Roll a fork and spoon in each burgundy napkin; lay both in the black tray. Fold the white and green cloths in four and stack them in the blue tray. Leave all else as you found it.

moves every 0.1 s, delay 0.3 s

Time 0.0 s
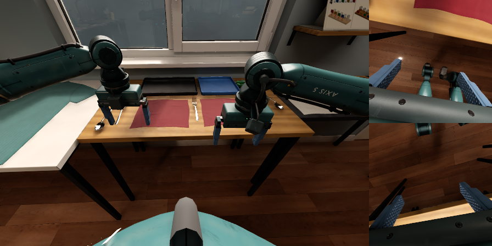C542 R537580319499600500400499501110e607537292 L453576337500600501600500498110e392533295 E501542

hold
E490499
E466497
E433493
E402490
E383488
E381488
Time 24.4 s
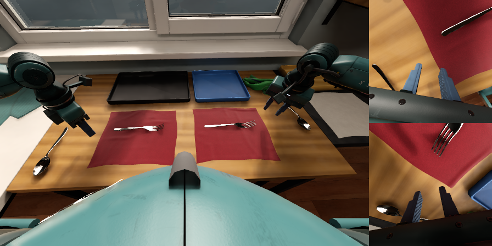C552 R584594342505598519418493557034e625540271 L416594317500600500581500441034e367538259 E500552

R519499504502487498500 L481500494499487500500
R520499504502488498500 L481500494500487500500
R519500505502487498500 L481500494500488501500
R519500505502487498500 L481499494500488501500
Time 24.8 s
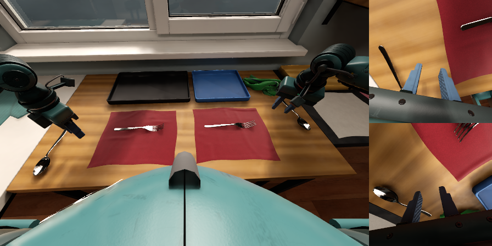C552 R593594344504597522408494540034e627539266 L407593314500600500590500457034e365537252 E500552

R519500504502487499500 L481499494500487500500
R519500504502488499500 L481500494500487500500
R519500504502488498500 L481500494500488500500
R519500504502487498500 L482500495500488500500
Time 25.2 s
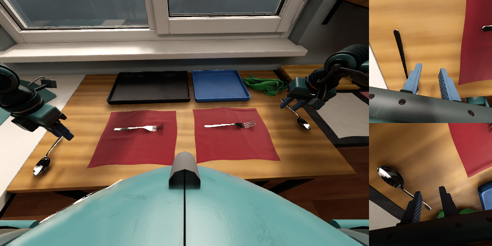C552 R601594346501597526402496521034e629539262 L399593311500600500597500476034e364536245 E500552

R517499504502488498500 L483500495500488500500
R516500504502489498500 L484501495500489500500
R514502503502490499500 L487503496500491500500
R510506502501493499500 L491507497500494500500
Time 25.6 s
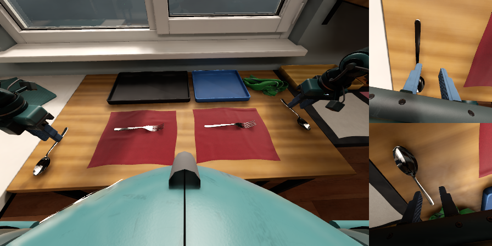C552 R609593348499596529400498502034e630539260 L391593309500600500600500494034e364535239 E500552

R506510502501496499500 L495511498500497500500
R503514501 L498514499
R501514500 L499514500
R500512500 L500512500
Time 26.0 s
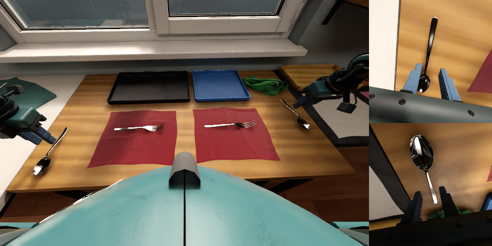C552 R614596349497595531400500490034e630539259 L386596307500600500600500504034e364535236 E500552

R500509500 L500509500
R500505499
L500501500
R500500500
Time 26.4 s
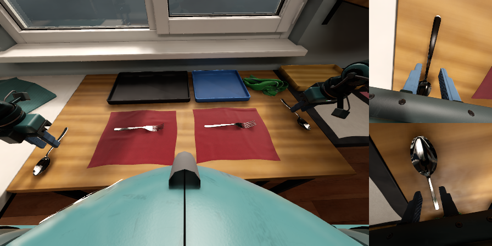C552 R614601349497595531400500490034e630540259 L386601307500600500600500504034e364535236 E500552

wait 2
R500502500 L500503500
R500505500 L500505500
R500506500 L500506500
R500506500 L500507500
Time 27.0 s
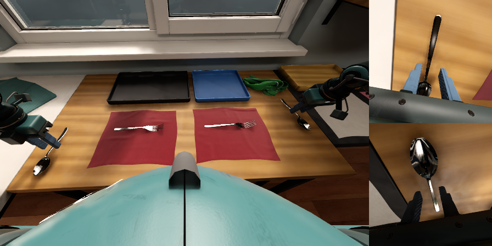C552 R614602349497595531400500490034e630540259 L386602307500600500600500504034e364535236 E500552

R500507500 L500507500
R500506500 L500506500
R500503500
L500501500
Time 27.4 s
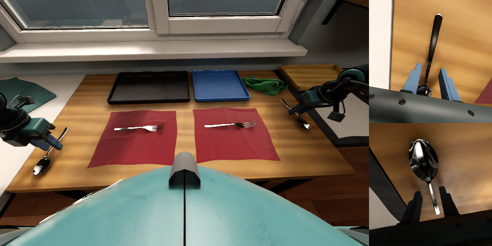C552 R614605349497595531400500490034e630541259 L386605307500600500600500504034e364535237 E500552

hold
hold
R500500500500500500466 L500500500500500500466
hold
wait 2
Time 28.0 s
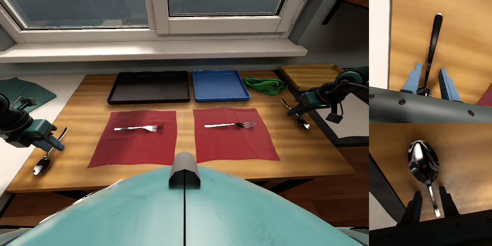C552 R614606349497595531400500490034e630541259 L386606307500600500600500504034e364535237 E500552

hold
hold
hold
hold
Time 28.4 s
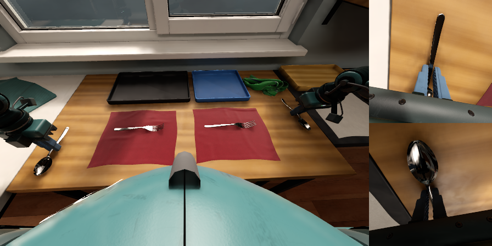C552 R614606349497595531400500490006e630541259 L386606307500600500600500504006e364535237 E500552

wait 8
R500496500 L500496500
R500492500 L500492500
R500487500 L500488500
R500484500 L500485500
R499482500 L501483500
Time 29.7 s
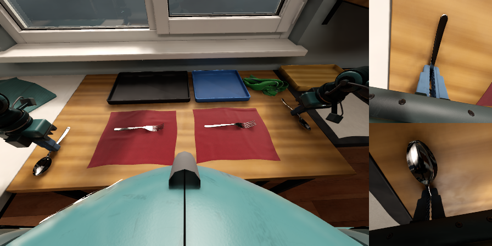C552 R614604349497595531400500491006e630541259 L386604307500600500600500504006e364535237 E500552

R498481500 L502482501
R495484500499503500500 L505485502500503500500
R490489499499507500500 L510490503500507500500
R485494498500510500500 L514494506500510501500
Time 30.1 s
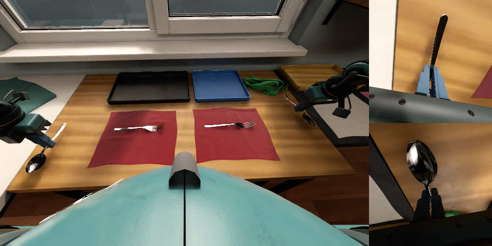C552 R614597349497595531400500490006e630540258 L386598307500600500600500504006e364535236 E500552

R482498498501512500500 L517498507500511500500
R480500497500513500500e499497506 L519499508500512500500
R480500497500513500500 L520500508500513500500
R480499498500512500500 L520500508500513500500
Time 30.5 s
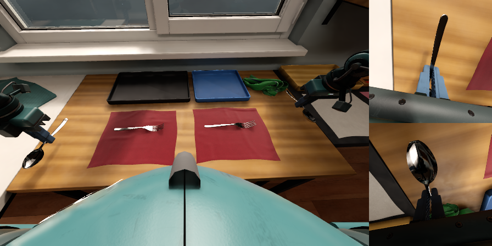C552 R609593349501595531400500502006e630539260 L391594309500600500600500493006e364536240 E500552

R479500497500512500500 L520499507500512500500
R480500497500513500500 L520499507500512500500
R480500497500513500500 L520500507500513500500e503500519
R480500497500513500500 L520500508500513500500e503498520
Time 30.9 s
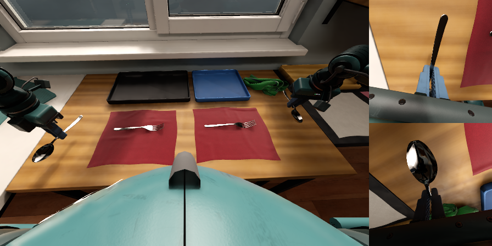C552 R600593347507595530402500522006e629538264 L400594313500600500597500474006e364537248 E500552

R479500496500513500500 L520500508500512499500
R480499497500513500500 L519499507500512499500
R479499497500513500500 L519499507500513500500
R479500497500513500500 L520500507500513500500
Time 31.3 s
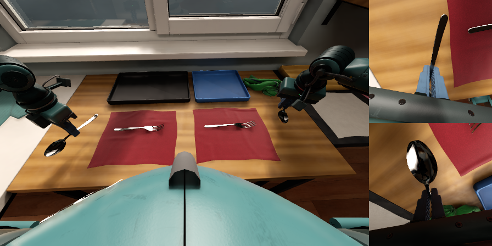C552 R591593346513595528409500541006e626539269 L409594316500600500590500456006e366537256 E500552

R480500497500513500500 L520500508500512500500
R480499496500513501500 L519500508500512500500
R479499496500513501500 L520500508500513500500
R479500497500513500500 L520499508500513500500
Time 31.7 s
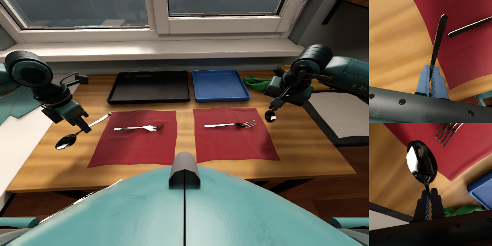C552 R582593345518595525419500558006e622540277 L418594320500600500579500439006e369538264 E500552

R479500497500513500500 L519499508500512500500
R480500496500513500500 L519499507500512500500
R480500496500513500500 L520500507500513500500
R479500497500513500500 L520500508500513500500
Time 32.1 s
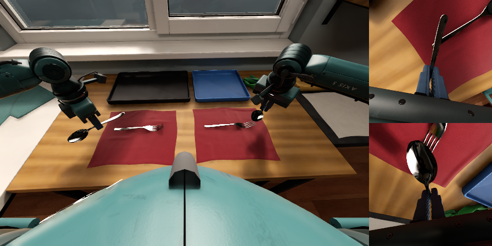C552 R572593343523595521432500573006e617541284 L427593323500600500566500425006e373540273 E500552

R479499497500513500500 L520500508500512499500
R479499496500513500500 L520499508501512499500e512496517
R479500496500513500500e483499516 L520499508501513500500e513498517
R479500496500513500500e483493515 L519499508500513500500e513500517
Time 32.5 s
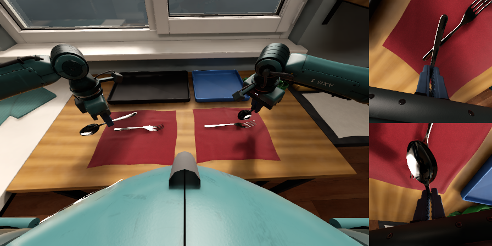C552 R563593341526595516448500585006e610542292 L436593327500600499550500414006e378540281 E500552

R479499497500513500500e484490514 L519500507500512500500
R479499497500513500500e483488514 L520499507500512500500
R480500496500512500500e483487513 L519500507500512500500
R482501497500511500500e484490511 L517501507500511500500
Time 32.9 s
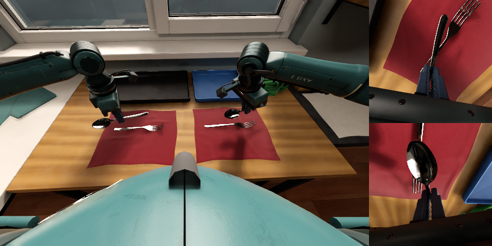C552 R554593340529595510466500594006e603540298 L444593330500600500532500405006e383540288 E500552

R484501497500510501500e486490509 L515501506500510500500e507499508
R489506497500509501500e490496506 L511506504500508500500
R493510499500507500500 L506511503500507500500
R496513499500505500500 L503513501500506500500
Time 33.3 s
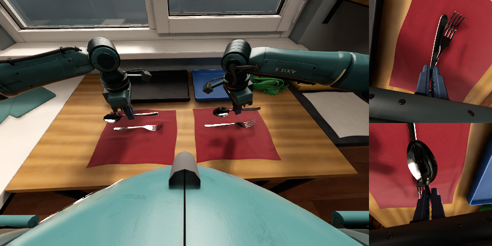C552 R545592338531595505484500599006e595535303 L452593333500600500515500401006e389540294 E500552

R498514500500504500500 L501513500500504500500
R499512500500503500500 L501511500500503500500
R500509500501502500500 L500509500
R500505500 L500505500500501500500
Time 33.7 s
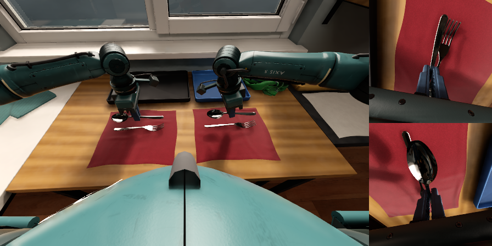C552 R543597338531595502494500600006e593537305 L455598334500600500505500400006e391542295 E500552

R500502500500501500500
R500500500
hold
L500500500
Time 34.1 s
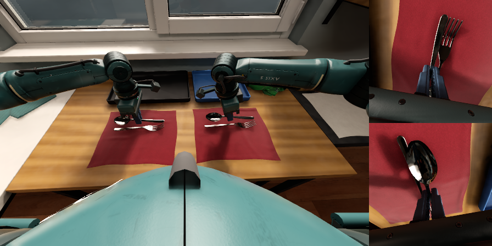C552 R542601338531595501497499600006e593538305 L455601334500600500503500400006e391543295 E500552

R500501500 L500502500
R500504500 L500504500
R500506500 L500505500
R500506500 L500506500
R500505500 L500506500
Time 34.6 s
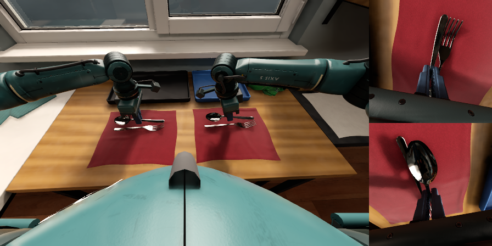C552 R542601338531595501498500600006e592539305 L455602334500600500503500400006e391544295 E500552

R500504500 L500505499
R500503500
L500501500
hold
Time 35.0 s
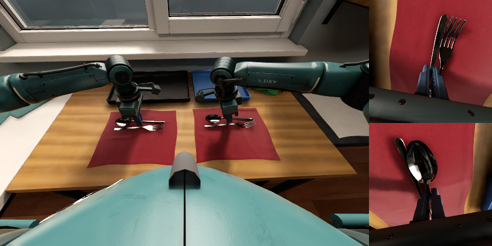C552 R542603338531595501498500600006e592540305 L455604334500600500503500400006e391545295 E500552

hold
R500499500500500500510 L500499500500500500510
R500499500500500500509 L500499500500500500509
R500500500
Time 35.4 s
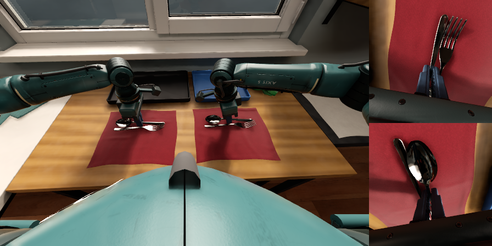C552 R542604338531595501498500600006e592540305 L455605334500600500503500400006e391545295 E500552

hold
hold
hold
hold
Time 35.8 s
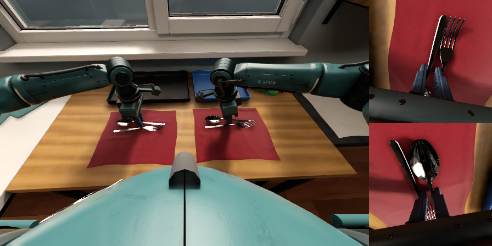C552 R542604338531595501498500600015e592540305 L455605334500600500503500400016e391545295 E500552

hold
hold
R500494500 L500494500
R500488500 L500487500
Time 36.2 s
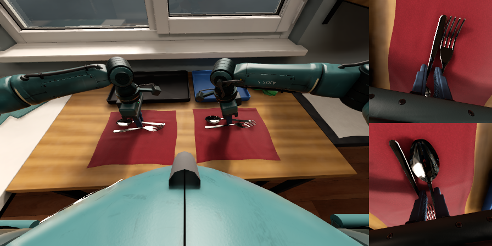C552 R542604338531595501498500600015e592540305 L455605334500600500503500400015e391545295 E500552

R500486500 L500484500
R500487500 L500486500
R500492500 L499491500
hold
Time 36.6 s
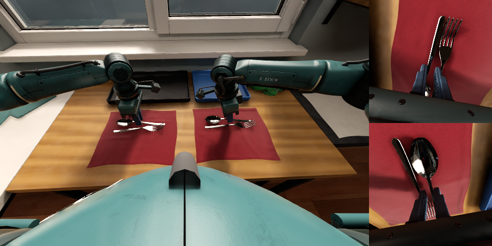C552 R542600338531595501498500600015e593538305 L455600334500600500503500400015e391543295 E500552

L500500500
hold
R500500500500500500515 L500500500500500500515
R497499501500500502500 L499500501
R494498502500500504500 L497500502
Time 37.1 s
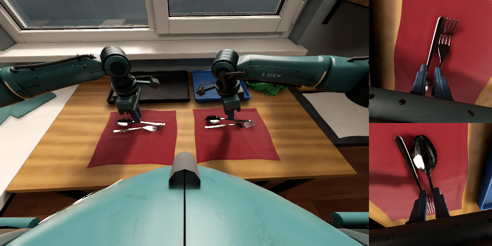C552 R543598338531595501498500600015e593537305 L455598334500600500503500400015e391542295 E500552

R492497503500500506500 L494500504
R489497504500500507500 L492499505
R486495505499500509500 L491499505
R483494505499500511500 L490499506
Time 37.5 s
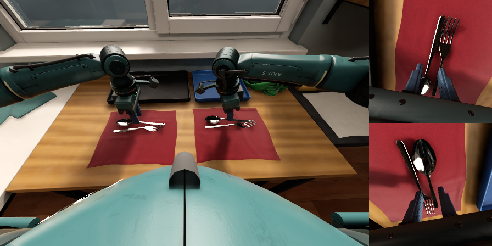C552 R540597338526597501497500600030e593537305 L454598335500600500503500400030e390542295 E500552

R481494505500500512500 L488499507
R479494506500500512500 L487499508
R475495506500500510500 L488498508
R470497506500500506500 L488498507
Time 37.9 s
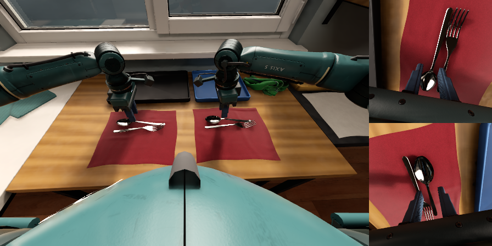C552 R533595341510599500497500600030e593538305 L449597338500600500503500400030e388542293 E500552

R467499505 L488499507
R464499504500500501500 L487499508
R463500504 L487499508
R463500505 L488498507
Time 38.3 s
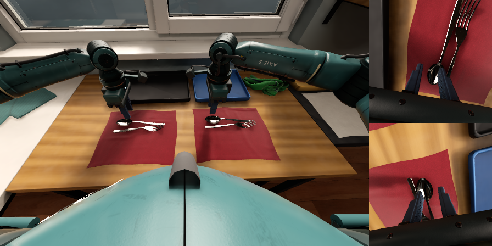C552 R520593343500600500498500600030e586539308 L444597341500600500503500400030e387542292 E500552

R464500505 L488499507e497496497
R464500505 L488499507e497497497
R463500504 L489500506e497499497
R463500504 L490502506e498501498
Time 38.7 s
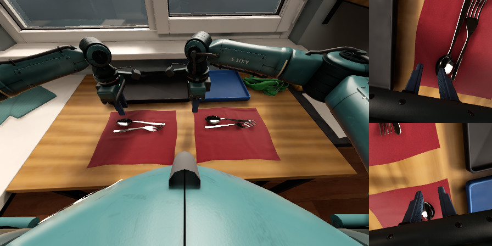C552 R504593345500600500498500600030e572540313 L438596344500600499503499400030e386541290 E500552

R463499505 L492504505e498500498
R465501505 L495507503
R471507504 L497510502
R479513502 L499511501
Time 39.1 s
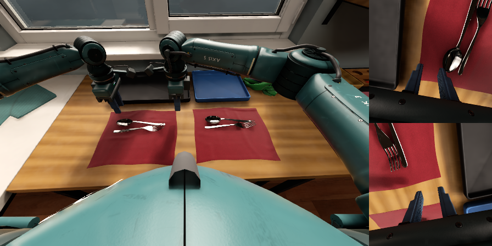C552 R487593347500600499498501600030e555539314 L433597347500600500503500400030e385541290 E500552

R489518501 L500510501
R496520501 L500509500
R499517501 L500507500
R500512500 L500505500
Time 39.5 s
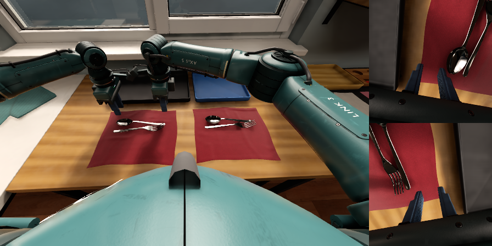C552 R478599348500600500498500600030e544542313 L433602347500600499503499400030e385542290 E500552

R500506499
R500502500 L500501500
hold
hold
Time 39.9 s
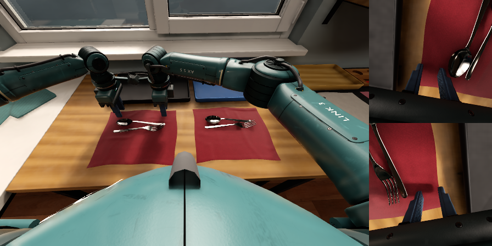C552 R478604348500600500498500600030e544544313 L433603347499600500503500400030e385543290 E500552

hold
R500504500 L500504500
R500508500 L500508500
R500508500 L500508500
R500504500 L500505500
R500504499 L500503500
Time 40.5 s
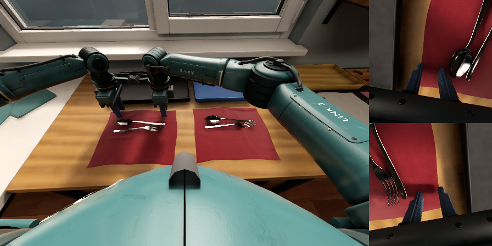C552 R478605349500600500498500600030e544545313 L433605347500600500503500400030e385544290 E500552

L500503500
L500504500
R500503500
hold
